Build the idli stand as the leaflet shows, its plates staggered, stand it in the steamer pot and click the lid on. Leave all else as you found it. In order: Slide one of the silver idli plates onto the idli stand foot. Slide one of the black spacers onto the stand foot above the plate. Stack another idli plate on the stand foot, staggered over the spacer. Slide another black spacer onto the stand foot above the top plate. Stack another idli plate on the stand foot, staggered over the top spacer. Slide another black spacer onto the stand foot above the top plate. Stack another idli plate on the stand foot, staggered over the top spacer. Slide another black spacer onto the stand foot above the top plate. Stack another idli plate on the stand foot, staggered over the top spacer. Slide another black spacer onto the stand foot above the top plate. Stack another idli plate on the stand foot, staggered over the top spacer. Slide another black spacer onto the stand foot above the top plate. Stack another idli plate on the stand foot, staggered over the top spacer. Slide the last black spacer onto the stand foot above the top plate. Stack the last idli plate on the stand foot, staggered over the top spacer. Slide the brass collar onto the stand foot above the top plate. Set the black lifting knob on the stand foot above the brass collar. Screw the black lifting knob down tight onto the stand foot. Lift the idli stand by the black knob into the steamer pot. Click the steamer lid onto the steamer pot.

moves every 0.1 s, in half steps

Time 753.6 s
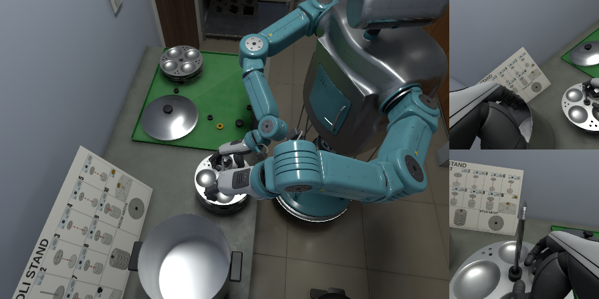C559 R497722359478584450408499540016t517525607i518569608m507544573e521675443 L507658313512599508599489490096t515512623i521394624m504394625e585645317

R527472567500514500500
R530472581502526499500
R516478588501532497500e480480536
R496486597500536500500e479462539
R478494601500538500500e480446542
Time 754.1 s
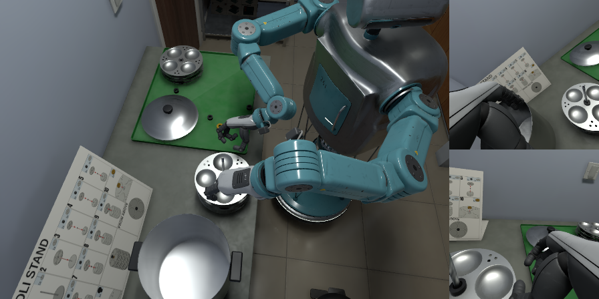C559 R500717382466583456421500562016t517525607i518569608m507544574e515669453 L507658313512599508599489490096t515512623i521394624m504394625e585645317

R467498601502538499500e485440543
R463500601502538499500e489438543
R463500601501538497500e489452548
R463500601501538497500e490464549
R463500601502538499500e492466551
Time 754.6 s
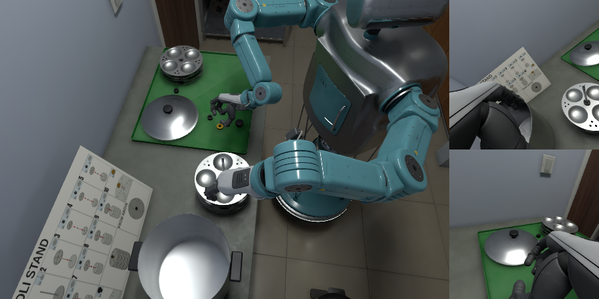C559 R490716409454584470446500584016t517525607i518569608m507544574e511656466 L507658313512599508599489490096t515512623i521394624m504394625e585645317

R462500599502538499500e499458541
R464500598502538499500e503452540
R464500598502538499500e502468547 Le500498500
R462498599500536500500e495488558
R462500599500536500500
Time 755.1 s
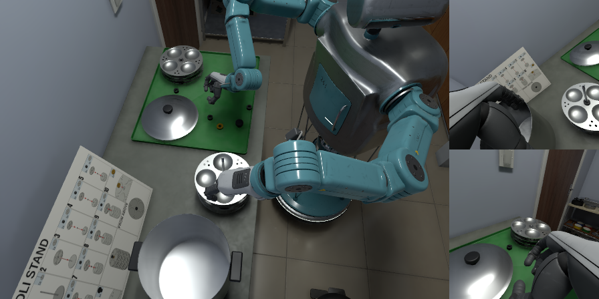C559 R479716436447584487477501597016t517525607i518569608m507544574e510648479 L507658313512599508599489490096t515512623i521394624m504394625e585644317

R462498599500536500500
R464500598502538499500
R463500597502538499500
R462500597502536499500
R462500599501536502500
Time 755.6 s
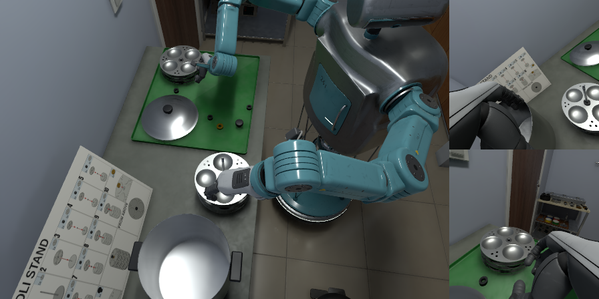C559 R469716463446584506511500599016t517525607i518569608m507544574e510649495 L507658313512599508599489490096t515512623i521394624m504394625e585644317

R462500599501536502500
R462502597500536500500
R462512593500536500500e501512530
R465524585500536500500e499522520
R472532569501530502500e498530516
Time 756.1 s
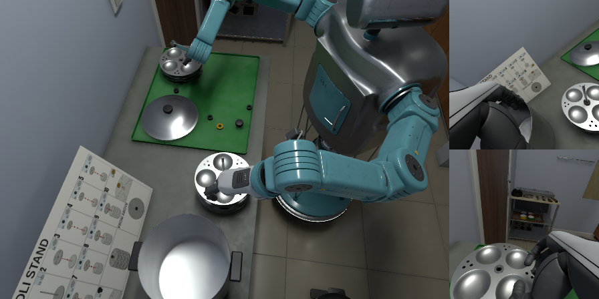C559 R459720488451584523543500590016t517525607i518569608m507544574e511653506 L507658313512599508599489490096t515512623i521394624m504394625e585645317

R480536553501524502500e495534509
R490522528
R497510508502504499500
hold
R502498499500500500500
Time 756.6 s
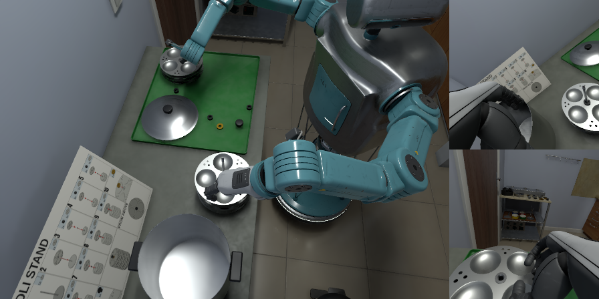C559 R458724494453584528551499586016t517525607i518569608m507544574e510658506 L507658313512599508599489490096t515512623i521394624m504394625e585644317

hold
R500500500
R494504502
R478516515
R464528528500502500500
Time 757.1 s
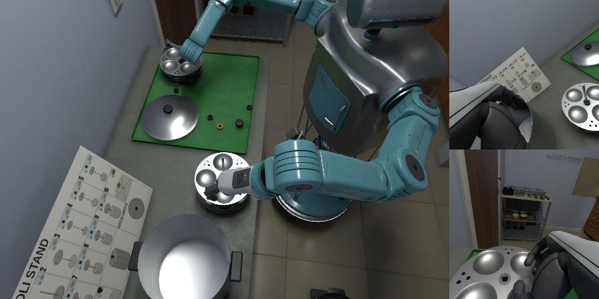C559 R455726496453584528551500586016t517525607i518569608m507544574e510658506 L507658313512599508599489490096t515512623i521394624m504394625e585644317

R461536531
R467538526500502500500
R482534514
R493530505
R500518500
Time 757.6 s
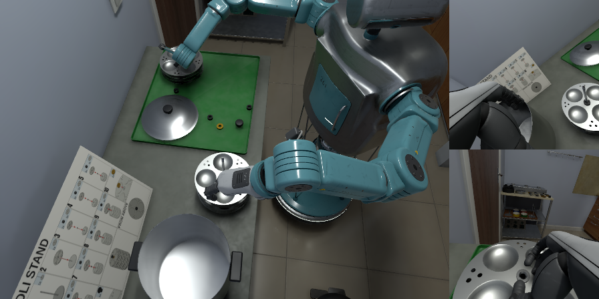C559 R449734500454584528552500585016t517525606i518569607m507544574e508665504 L507658313512599508599489490096t515512623i521394624m504394625e585644317

hold
hold
Ri499500500
Rt500503500i500498500
R500502500t500505500i500495500
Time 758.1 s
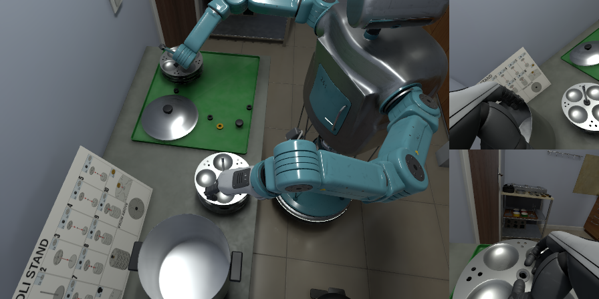C559 R449734500453584528552500585014t518526606i517568607m507544574e508665504 L507658313512599508599489490096t515512623i521394624m504394625e585644317

hold
Ri500496500
Ri500496500
Rt499501500i500496500
Rt499502500i500496500
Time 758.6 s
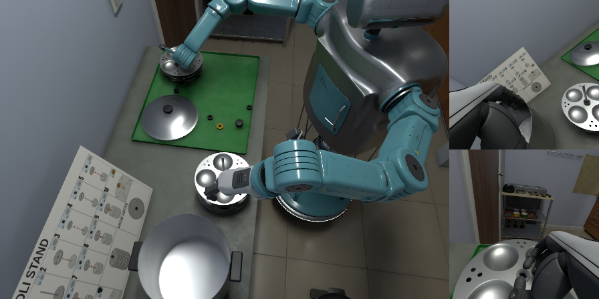C559 R449734500453584528552500585007t518530607i518562608m507544574e508665504 L508658313512599508599489490096t515512623i521394624m504394625e585644317

Ri500501500
Rt500501499i500498499
Rt500503498i501496498m500500497
Rt500505497i501494497
Rt500505498m500500497
R500500500t500506498i501493498m500500497
Rm500500497
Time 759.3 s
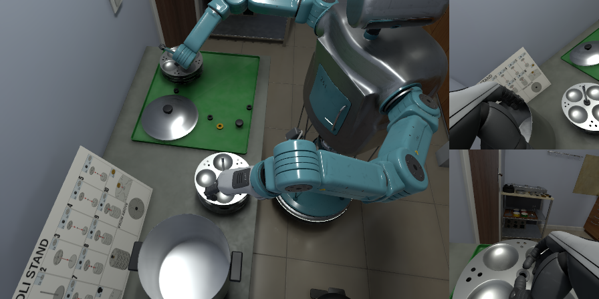C559 R449734500454584528552500586007t518531606i518562608m507544569e508665504 L507658313512599508599489490096t515512623i521394624m504394625e585644317

Ri501493497m500500497
hold
Rt500505497i501494497m500500497
Rt500506497m500500497
R500498500t500505497m500500497
R500490500t500503498i501496498m500501498
R500476500t500502499
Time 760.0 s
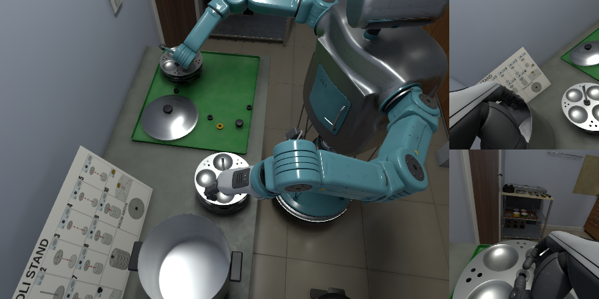C559 R449734500454584528552500586007t518531607i518562608m507544564e508665504 L507658313512599508599489490096t515512623i521394624m504394625e585644317

R500464500500496500500m500500501
R501456497500490500500
R508448482500482500500t500503498
R514444460500474500500t500504498
R524450430500470500500i501495498m500501499
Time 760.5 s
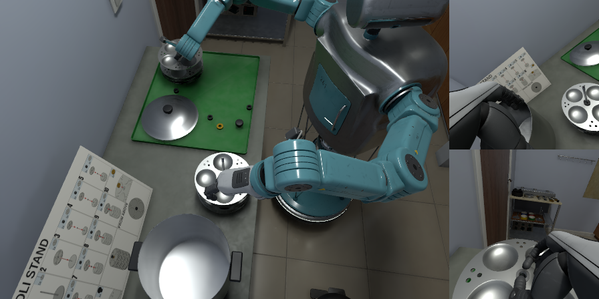C559 R450722496450584522541500591007t518531607i518562608m507544565e511657508 L507658313512599508599489490096t515512623i521394624m504394625e585644317

R530460408500468500500t500505497i501494497
R533464399500466500500t500506497e499466470
R533466400500466500500i501493497m500500499
R533466399500466500500
R533468399500464500500
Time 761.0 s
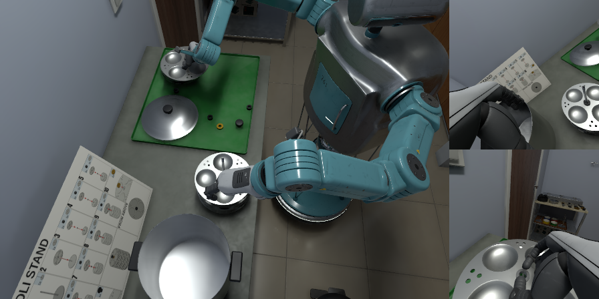C559 R459712470446584506511500599008t518531607i518562608m507545563e511649501 L508658313512599508599489490096t515512623i521394624m504394625e585644317

R533466399500464500500
R533464399499466498500
R533464399499466498500
R531466399500466500500e508472449
R531466399500466500500
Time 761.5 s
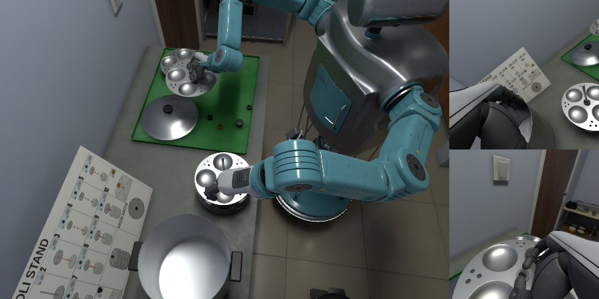C559 R468702442447584489479500598008t518531607i518562608m507545563e512642489 L507658313512599508599489490096t515512623i521394624m504394625e585644317

R533466399500466500500
R533464399498464501500
R531466399498464501500
R531466399500466500500
R531466399500466500500
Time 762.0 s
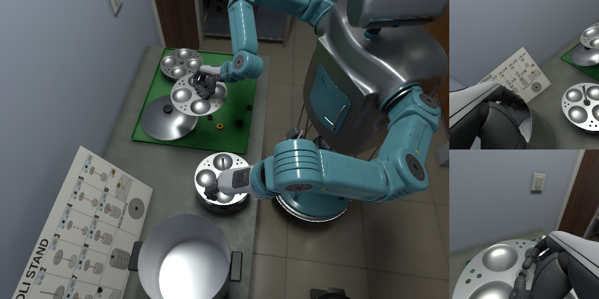C559 R477693414453584473449499586007t518531607i518562608m507545563e515638475 L507658313512599508599489490096t515512623i521394624m504394625e585644317

R531466399499464498500
R531466399499464498500
R531470399498464501500
R532476397498464501500
R531484395498464501500
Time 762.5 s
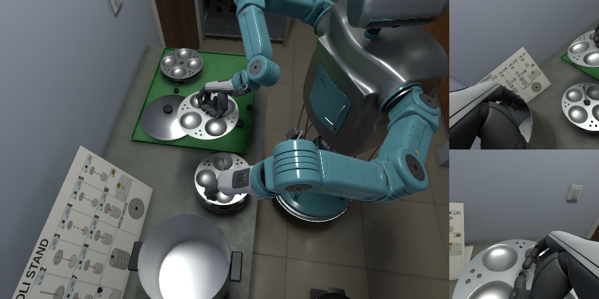C559 R486685386465584459424500565007t518531607i518562608m507545563e520636461 L507658313512599508599489490096t515512623i521394624m504394625e585644317

R530494393500466500500
R531504395500466500500e509544442
R530510397498466501500e503562447
R523512413498472501500e503564454
R518510432498478501500e506552461 Le500500500
